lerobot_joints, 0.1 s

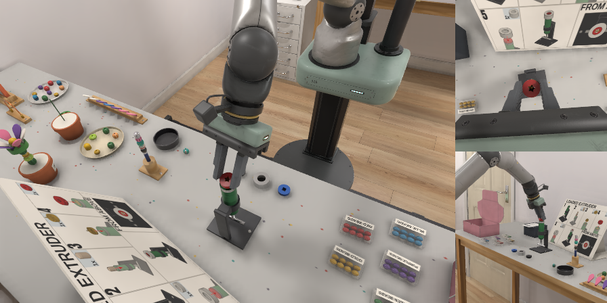R joints 32 42 49 89 -52 44 -139, 700 -7 192, 43 -4 -90, -10 -100 0, 30. Torso joints 505. Camera 946 191 611, -53 -41 -74, -52 85 -9
{"j1.pos": 31.8, "j2.pos": 42.5, "j3.pos": 49.0, "j4.pos": 88.7, "j5.pos": -52.3, "j6.pos": 43.9, "j7.pos": -139.0, "grip.pos": 27, "t1.pos": 505.1}

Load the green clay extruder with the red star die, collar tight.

{"j1.pos": 31.7, "j2.pos": 42.7, "j3.pos": 48.9, "j4.pos": 88.6, "j5.pos": -52.4, "j6.pos": 43.8, "j7.pos": -138.9, "grip.pos": 22, "t1.pos": 505.1}
